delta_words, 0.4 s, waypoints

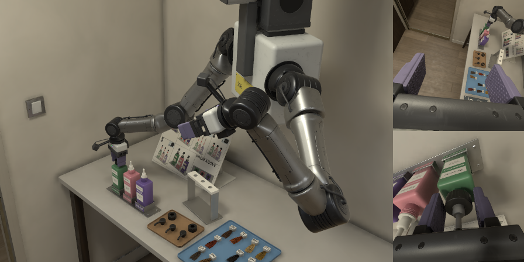R -345 1142 1878, 0 100 0, -57 0 82, 45. L 11 534 1059, -65 51 57, 64 -3 76, 94. Base. Camera 1313, 0 46 89, 100 -1 0

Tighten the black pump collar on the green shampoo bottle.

R near 1 ccw 51 L right 0 B500500500
